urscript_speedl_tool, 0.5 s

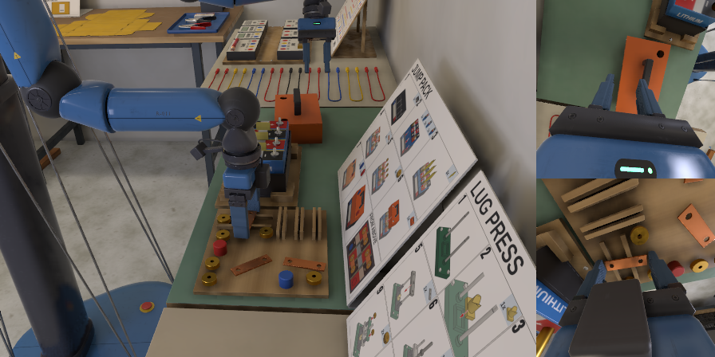R -62 544 775, 1 100 0, -21 0 -98, 78. L 110 409 1247, -1 91 -41, -100 0 3, 40. Base. Camera 570, -2 51 86, 100 4 0

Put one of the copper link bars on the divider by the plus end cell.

speedl(in_tool([-0.001, 0.000, -0.032, 0.00, 0.00, 0.00]), a=5) # right
rq_move(94) # right
speedl(in_tool([0.000, 0.000, 0.000, 0.00, 0.00, 0.00]), a=5) # left
rq_move(145) # left
set_base([0.000, 0.000, 0.000])
